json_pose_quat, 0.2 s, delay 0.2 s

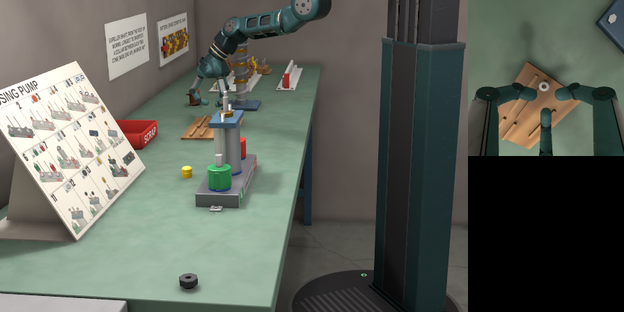R 375 -353 50, 2 -2 -100, -93 38 -3, 33, tips 0 -25 136, 21 12 137, -21 12 137. Base. Camera 964 1491 477, -32 -90 -29, -94 34 -3
{"arm": {"position": [0.375, -0.353, 0.050], "rotation": [0.003, -0.558, 0.830, -0.013], "gripper": 0.033, "thumb": [0.000, -0.025, 0.136], "index": [0.021, 0.012, 0.137], "middle": [-0.021, 0.012, 0.137]}, "base": [0.000, 0.000, 0.000]}

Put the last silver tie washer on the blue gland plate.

{"arm": {"position": [0.379, -0.356, 0.027], "rotation": [0.001, -0.558, 0.830, -0.003], "index": [0.021, 0.013, 0.137], "middle": [-0.021, 0.013, 0.136]}}
